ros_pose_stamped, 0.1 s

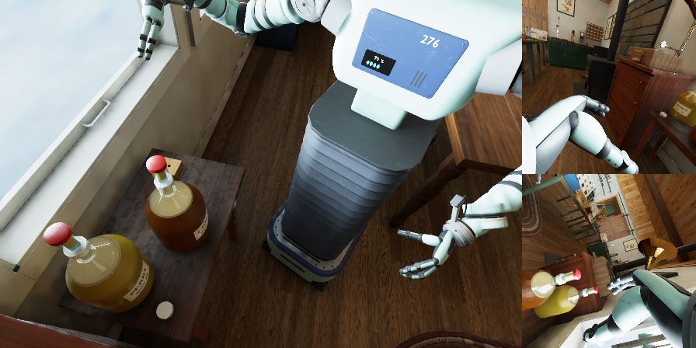R 349 -483 1121, 56 -3 -83, 59 72 38, 71, tips 13 -2 104, 18 81 106, 3 81 106. L 270 234 846, 34 -78 -53, -91 -42 3, 81, tips 13 10 103, 18 -89 104, 3 -89 105. Base. Camera 680 62 1485, -49 -31 -82, -59 80 5
right_pose: {position: {x: 0.3492, y: -0.4829, z: 1.1206}, orientation: {x: 0.364, y: 0.884, z: 0.099, w: 0.277}}
right_gripper: {position: 0.0705}
right_thumb: {thumb_x: 0.0126, thumb_y: -0.0023, thumb_z: 0.1044}
right_index: {index_x: 0.0179, index_y: 0.0808, index_z: 0.1057}
right_middle: {middle_x: 0.0033, middle_y: 0.0809, middle_z: 0.1056}
left_pose: {position: {x: 0.2697, y: 0.2340, z: 0.8461}, orientation: {x: 0.740, y: -0.465, z: 0.402, w: 0.274}}
left_gripper: {position: 0.0806}
left_thumb: {thumb_x: 0.0127, thumb_y: 0.0103, thumb_z: 0.1033}
left_index: {index_x: 0.0178, index_y: -0.0890, index_z: 0.1043}
left_middle: {middle_x: 0.0034, middle_y: -0.0895, middle_z: 0.1053}
base: {forward: 0.0000, left: 0.0000, turn_left: 0.000}

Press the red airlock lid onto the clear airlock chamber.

right_pose: {position: {x: 0.3433, y: -0.4890, z: 1.1208}, orientation: {x: 0.363, y: 0.882, z: 0.099, w: 0.284}}
right_gripper: {position: 0.0704}
right_thumb: {thumb_x: 0.0126, thumb_y: -0.0017, thumb_z: 0.1044}
right_index: {index_x: 0.0179, index_y: 0.0802, index_z: 0.1057}
left_pose: {position: {x: 0.2701, y: 0.2341, z: 0.8459}, orientation: {x: 0.740, y: -0.464, z: 0.401, w: 0.274}}
base: {forward: -0.0001, left: 0.0000, turn_left: 0.000}
